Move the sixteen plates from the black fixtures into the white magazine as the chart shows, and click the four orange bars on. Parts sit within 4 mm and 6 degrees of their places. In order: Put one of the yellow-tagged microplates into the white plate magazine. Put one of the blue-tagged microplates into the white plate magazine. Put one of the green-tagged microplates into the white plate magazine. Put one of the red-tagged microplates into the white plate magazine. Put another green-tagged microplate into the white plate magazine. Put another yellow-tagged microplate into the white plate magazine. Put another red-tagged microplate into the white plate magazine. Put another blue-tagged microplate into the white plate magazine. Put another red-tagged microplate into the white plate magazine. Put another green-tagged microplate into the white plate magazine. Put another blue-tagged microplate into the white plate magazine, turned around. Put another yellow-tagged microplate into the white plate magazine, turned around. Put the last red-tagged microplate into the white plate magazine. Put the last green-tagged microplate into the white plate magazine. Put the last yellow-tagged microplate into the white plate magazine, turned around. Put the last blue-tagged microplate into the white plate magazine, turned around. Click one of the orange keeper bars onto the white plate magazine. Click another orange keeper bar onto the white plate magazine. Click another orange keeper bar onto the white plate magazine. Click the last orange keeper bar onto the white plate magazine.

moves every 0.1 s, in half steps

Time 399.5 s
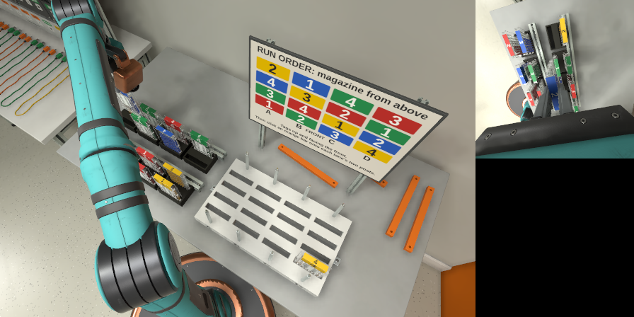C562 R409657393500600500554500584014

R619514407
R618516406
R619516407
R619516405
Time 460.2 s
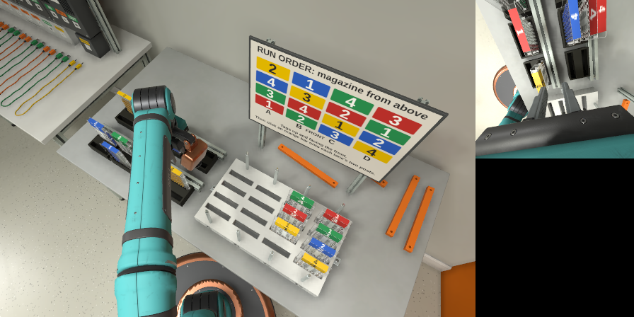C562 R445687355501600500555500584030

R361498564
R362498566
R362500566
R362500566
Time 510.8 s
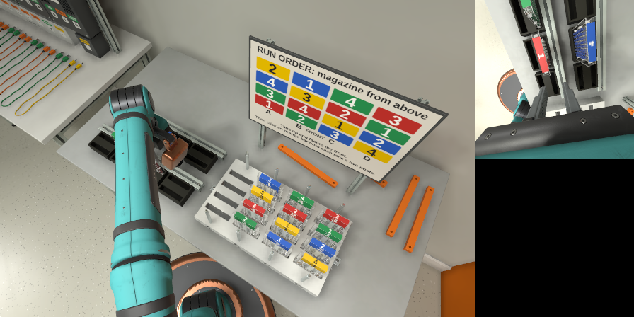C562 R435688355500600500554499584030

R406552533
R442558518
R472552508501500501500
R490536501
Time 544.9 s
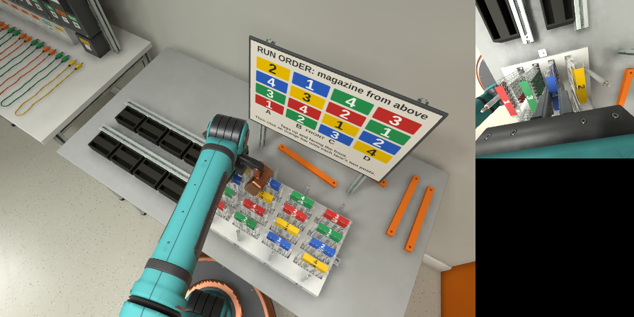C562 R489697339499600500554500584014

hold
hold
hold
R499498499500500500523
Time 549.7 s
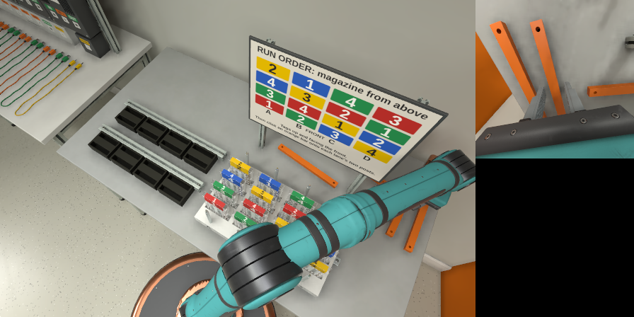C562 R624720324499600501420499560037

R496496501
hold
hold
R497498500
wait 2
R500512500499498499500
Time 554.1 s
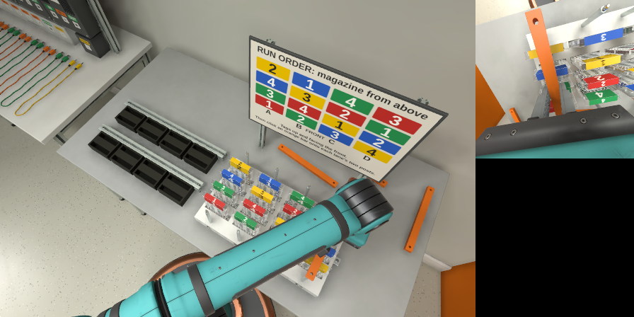C562 R551688292499600500416499554019

hold
hold
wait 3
R501498499
hold
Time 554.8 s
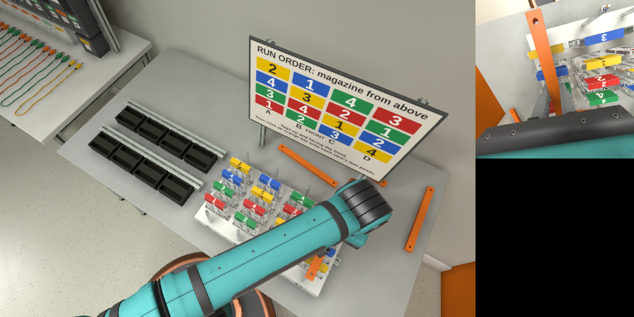C562 R551688291500600500416500554019

hold
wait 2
R497502497
R497508497
R497516497
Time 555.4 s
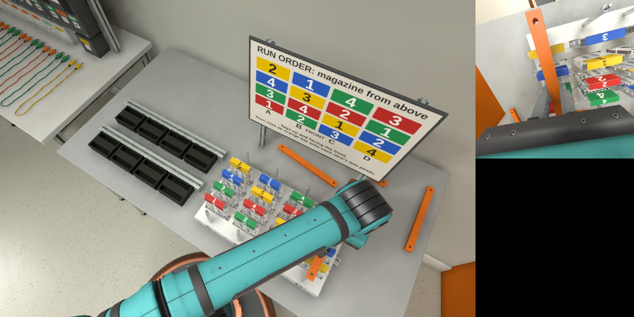C562 R551688291500600500416500554019

R499518499
R499514499
hold
hold
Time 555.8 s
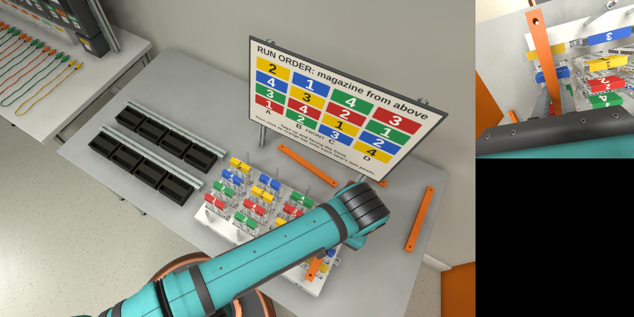C562 R551691291499600500416500554019

hold
hold
R499508499
R499516499
R499522499
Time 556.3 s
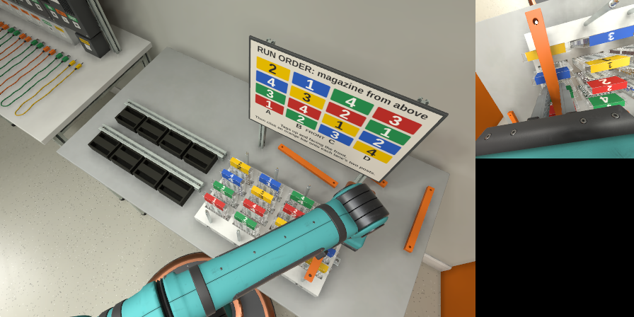C562 R551692291500600500416500554019

R499522499
R499522499
hold
hold
hold
R499512499
R499504499
R499500499
R499494499
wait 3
R499494499500500500517
hold
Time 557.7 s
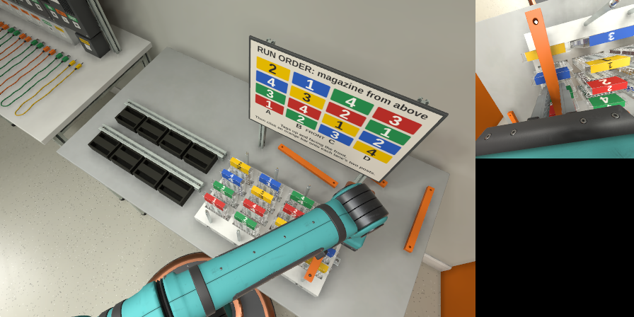C562 R551692291500600500416500554025

hold
hold
R499496499
R499478499
R506460500
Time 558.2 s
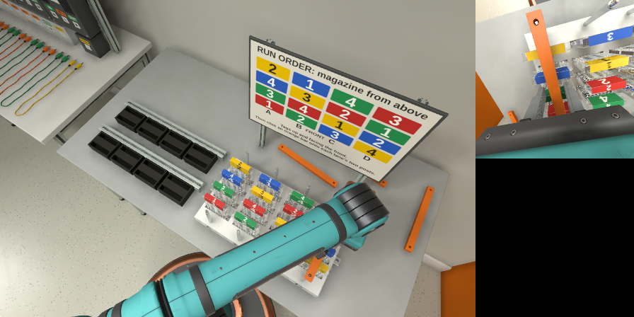C562 R551691291500600500416500554036

R531452506503502500500
R562460515504504501500
R599484523506506503500
R623508528507506504500
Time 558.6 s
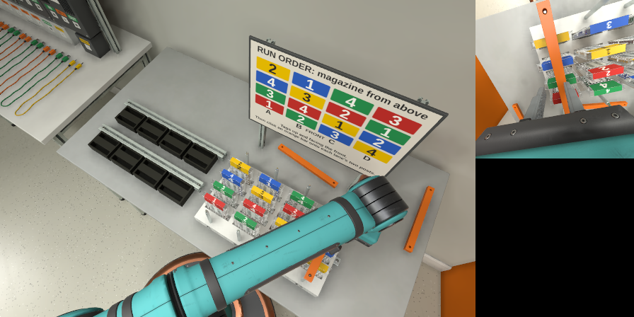C562 R559685293499600502417498556036

R633528529507506501500
R634538531507506501500
R628544531
R627546532
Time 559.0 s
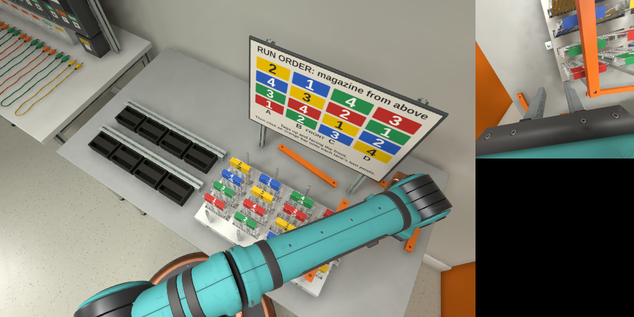C562 R580690298497600505419495558036

R627552535499500499500
R631554536497498497500
R633558541496498496500
R635560541496496496500
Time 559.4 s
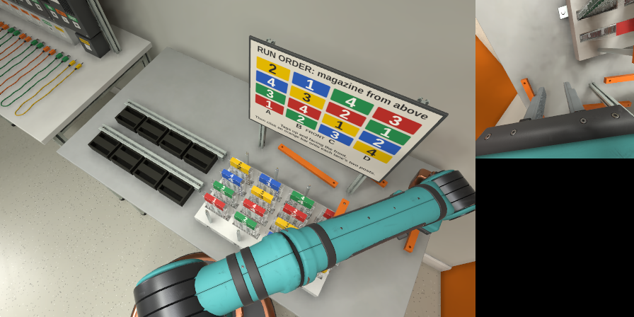C562 R601699304498600504419496558036

R633564541496496496500
R630566541494496497500
R621572538494496497500
R609574536
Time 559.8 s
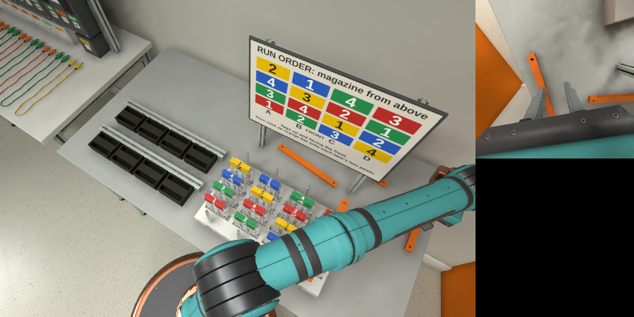C562 R620708309499600502417498556036

R582568526497498497500
R554554517
R525532509
R510514504
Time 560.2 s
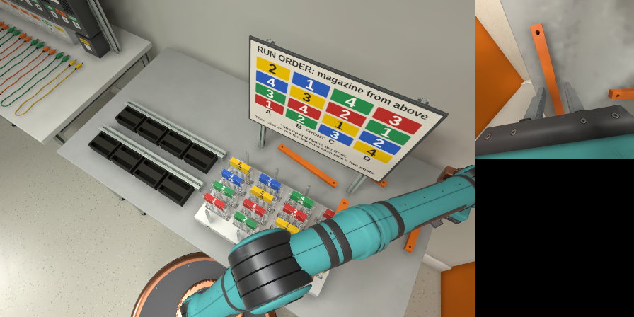C562 R633719313499600500417499556036

hold
hold
hold
R501512501
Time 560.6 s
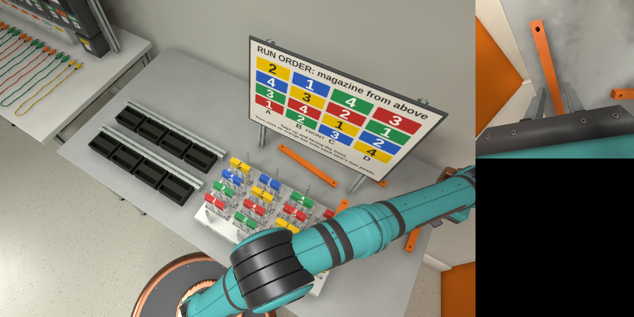C562 R634720314500600500417500556036

R504526501
R504536501
R501536501
R497522500
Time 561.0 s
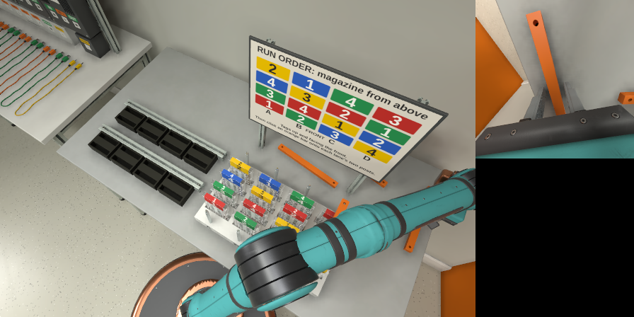C562 R635726314499600500417500556036

R497510500
hold
hold
R497498500500500500464
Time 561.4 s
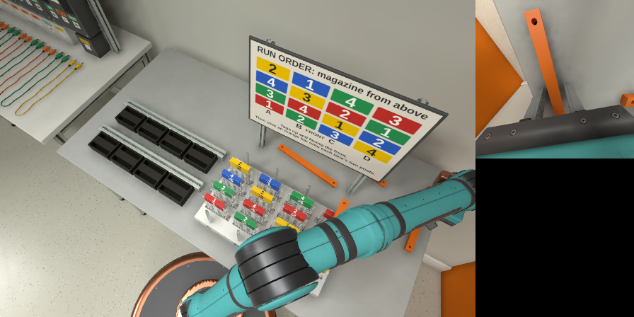C562 R635727314500600500417500556036

hold
R497496500
hold
R497494500
R494476497
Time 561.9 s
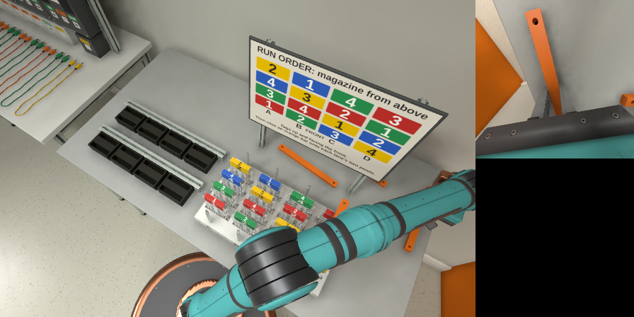C562 R635727314499600500417500556019

R487454496
R460428488501502501500
R434410481503504503500
R405408472503506506500
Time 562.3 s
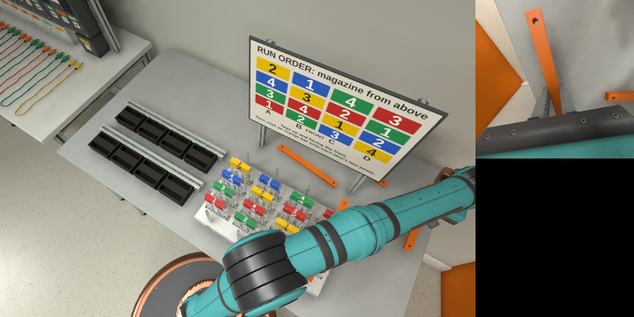C562 R629716312499600501417499556019

R390412468504508507500
R379422465503510509500
R374430464504510510500
R372432464504510510500
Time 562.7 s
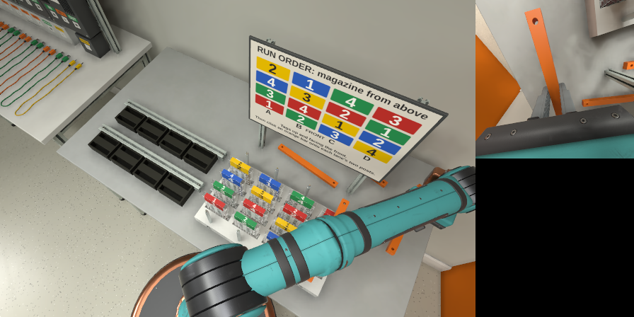C562 R610704307495600503421494560019

R370434465504508510500
R369436467503508509500
R367438468504508507500
R371442472503506506500
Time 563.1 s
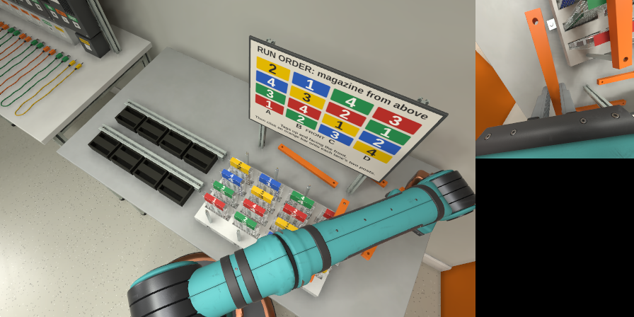C562 R590695302491599506424490564019

R373446476503504506500
R377450486500500503500
R378454493499496501500
R374456501496494499500
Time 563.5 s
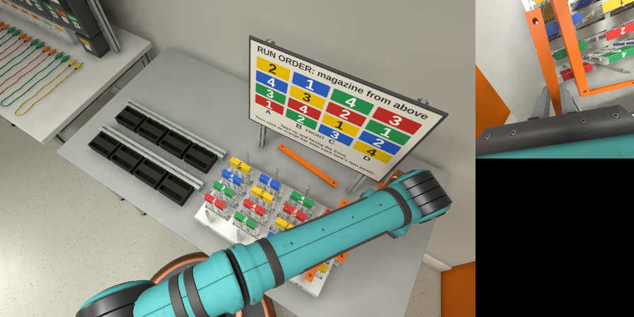C562 R571687300490599506424489564019

R370458508496492496500
R366462512493490493500
R361466516494488491500
R361476519496486490500
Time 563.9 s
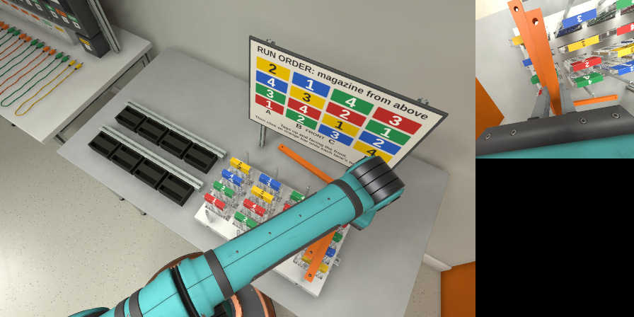C562 R552682302493600502421493560019

R364486519497488489500
R381508516499490490500
R407526513499492493500
R441540508499494496500
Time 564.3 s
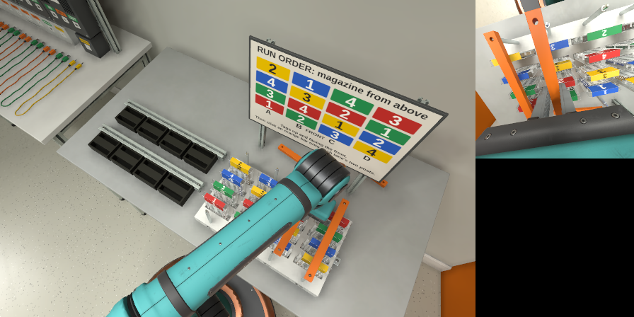C562 R532683305499600500417500555019

R469542505
R487530501
hold
R499504499501500499500
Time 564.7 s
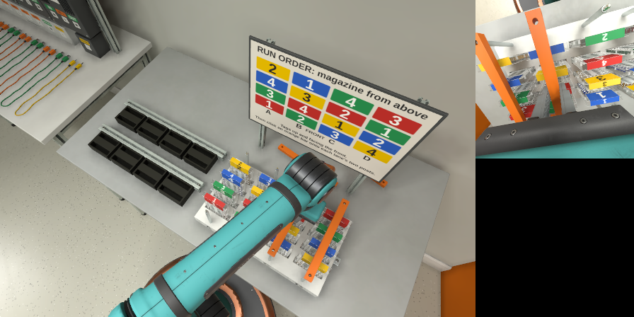C562 R529688306500600499416500554019

R499498499
hold
hold
R499502499
R497508497
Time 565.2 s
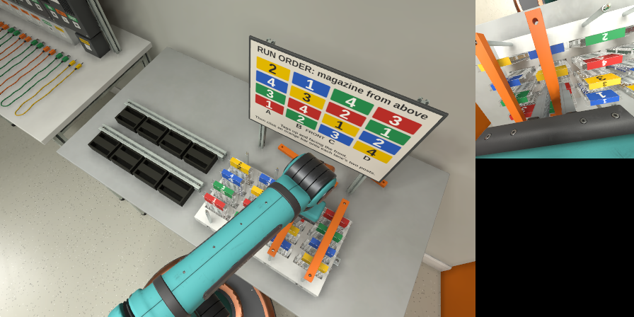C562 R529688306500600500416500554019

R497516497
R497518497
R499514499
hold
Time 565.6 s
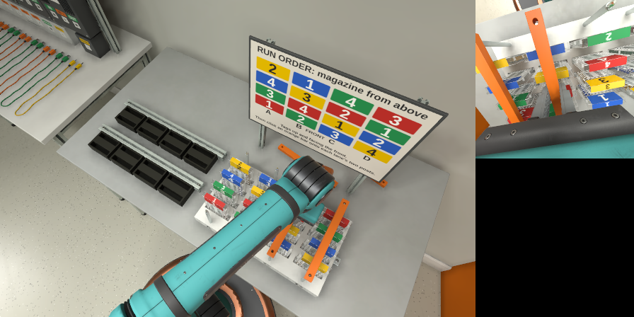C562 R529691305500600500416500554019

hold
hold
hold
R499508499
R499516499
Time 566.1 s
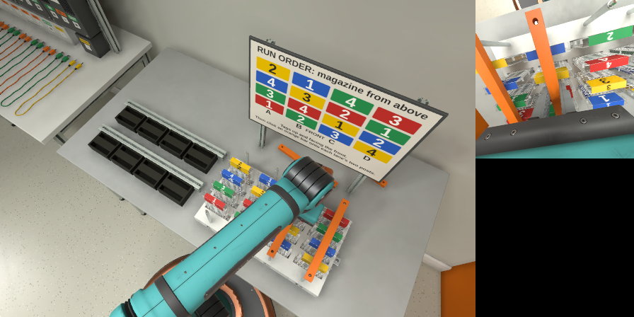C562 R529692305500600500416500554019

R499522499
R499520499
R499520499
hold
hold
R499512499
R499504499
R499498499
R499494499
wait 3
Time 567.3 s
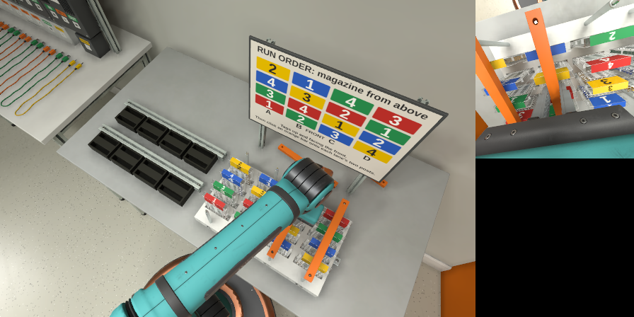C562 R529692305500600500416500554019

R499494499500500500517
hold
hold
hold
R499488499
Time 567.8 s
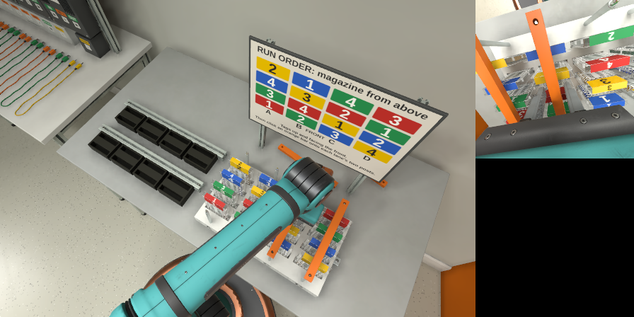C562 R529692305500600500416500554036

R500468500
R514450503509496497500
R538440510521490493500
R569446522537484492504
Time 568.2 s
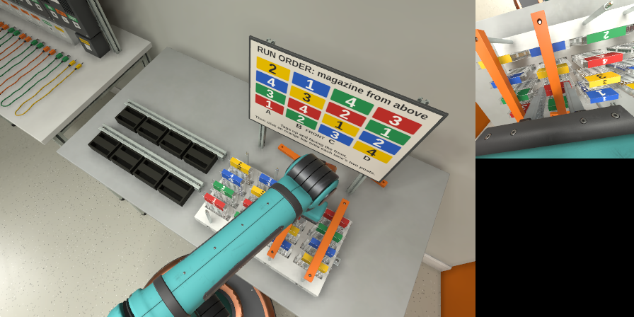C562 R531686306501600503415499553036

R600462530554478489500
R621480538564474491500
R631492539571472489500
R630500538571474492500
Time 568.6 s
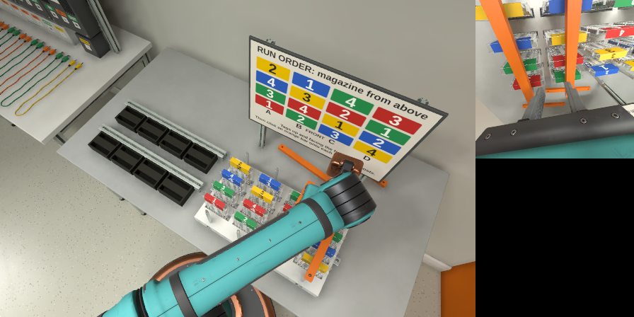C562 R548682312503594534409489539040

R628506536571476495500
R623514533566478499500
R617522533565478503500
R610530532559476506500
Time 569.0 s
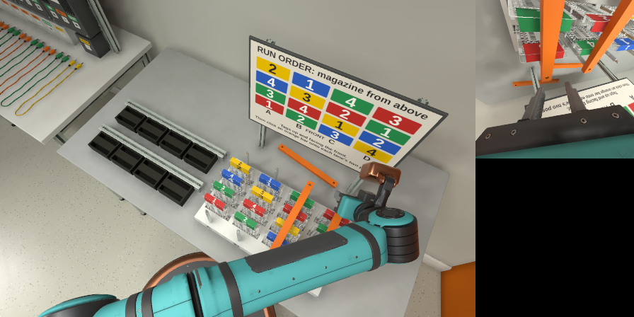C562 R567683317497576565404479520040

R602538529554474509500
R593544529545472509500
R585548532538470507500
R576548537531466506500
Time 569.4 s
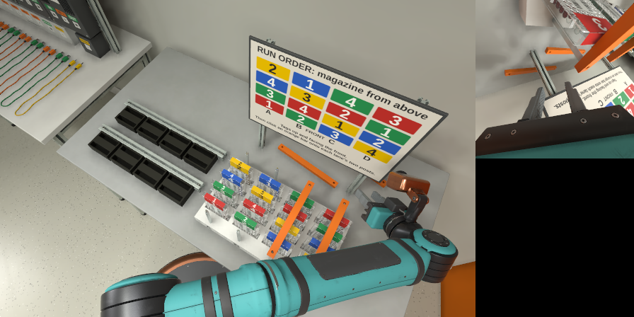C562 R581689321485558580404472502040

R569548544524462502500
R563548556516456496500
R556548565510450490500
R548550577503444483500
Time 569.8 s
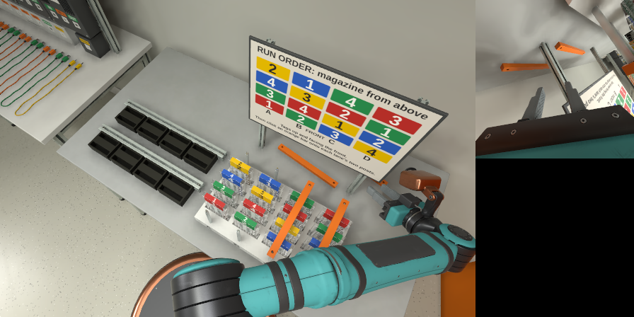C562 R594698330465547581407474475040

R539550585499442479500
R526550592497442475500
R512548595497448472500
R497550593497452469500
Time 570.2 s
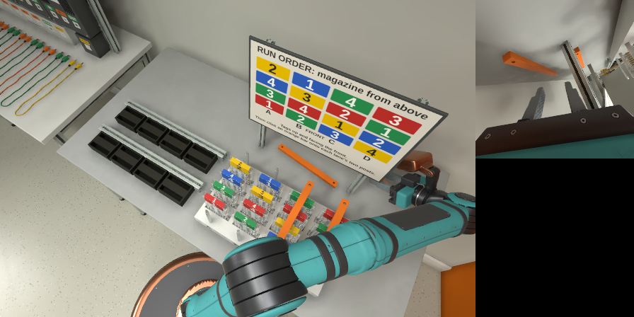C562 R600706344448554567417485447040

R484554589497460469500
R480554576499468470500
R483548556500478477500
R487534535500488486500
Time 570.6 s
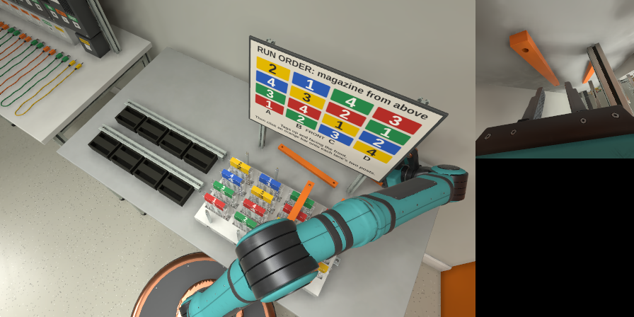C562 R598715357445563555427497432040

R493518518500494492500
hold
hold
hold
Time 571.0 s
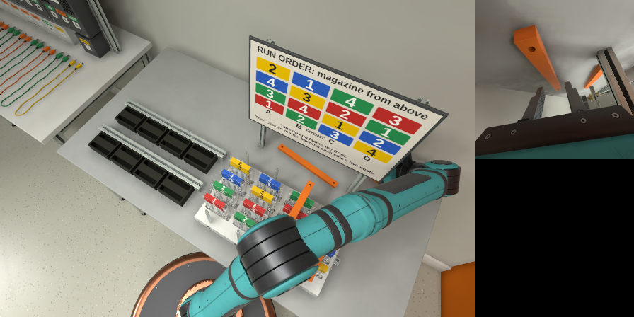C562 R597718359446565554429499430040

hold
hold
R496512504
R496528510500498497500
R496540510
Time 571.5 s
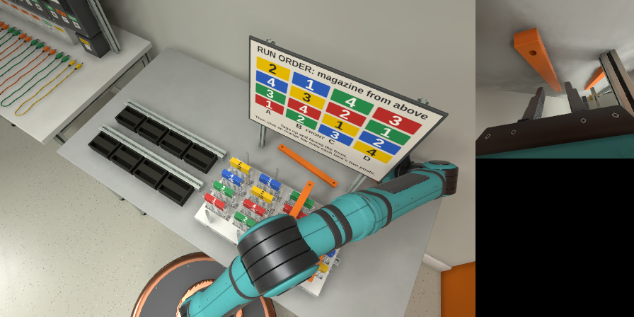C562 R597720360446565554429500429040

R496540507
R497526503
R497512500499500499460
hold
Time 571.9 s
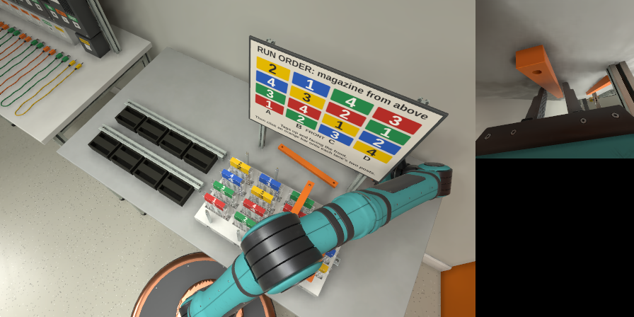C562 R597725361447566553429500429022

hold
hold
R499494499
R499478496501502501500
R499458487503506503500
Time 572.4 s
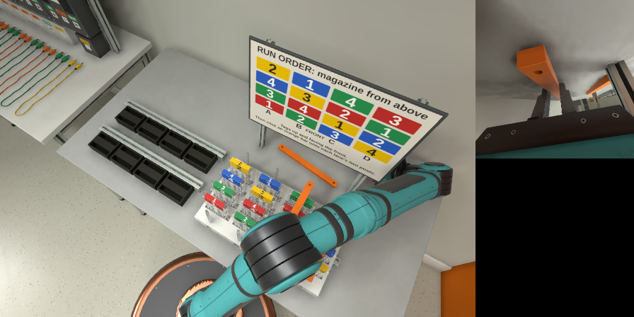C562 R597724360447566553429500429019

R500438463506522511500
R503430438507536518500
R505434419510550524500
R505444414508556526500
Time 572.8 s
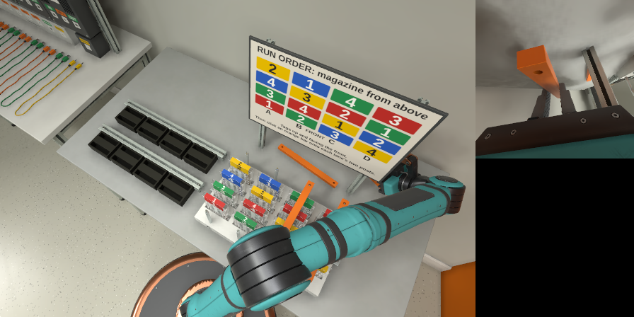C562 R598715353451560563419496441019

R502452414505562525500
R499456414498564524500
R494456417494566523500
R489454418491568520500
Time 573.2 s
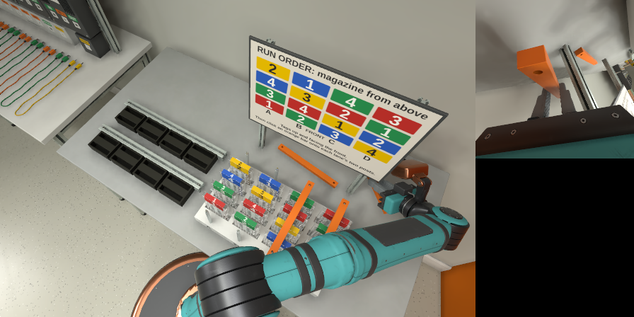C562 R598707338470553579405482476019

R482454419490566515500
R475454421486564511500
R467454423482560504500
R460456425475556497500
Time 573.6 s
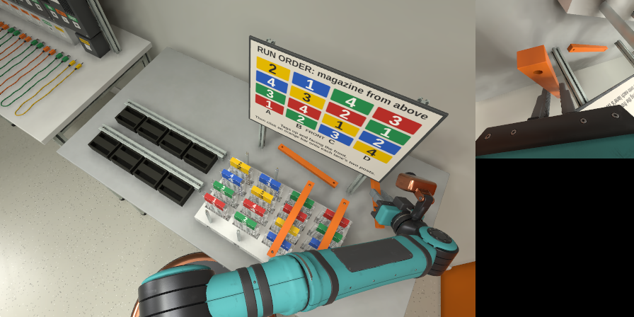C562 R595701327492557582403476507019

R450454426466554491500
R440452425459552490500
R430450426453548490500
R426448427451546490500
